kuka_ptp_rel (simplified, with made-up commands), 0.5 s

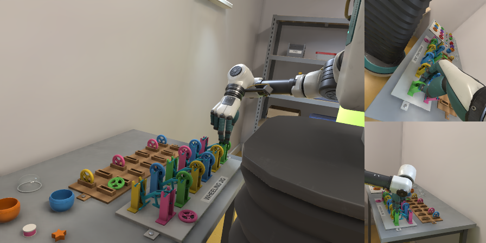R joints 1 60 67 -81 92 69, 324 -439 87, 1 4 -100, 3 100 4, 1, tips 15 36 124, 24 52 125, 7 53 124, -10 43 56, -22 42 51. Torso joints 370. Base. Camera 93 384 359, 41 -87 -26, -89 -45 10

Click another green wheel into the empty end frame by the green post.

PTP_REL {A1 -1.79, A2 3.62, A3 3.73, A4 3.97, A5 -0.61, A6 2.77}
GRIP(0.3)
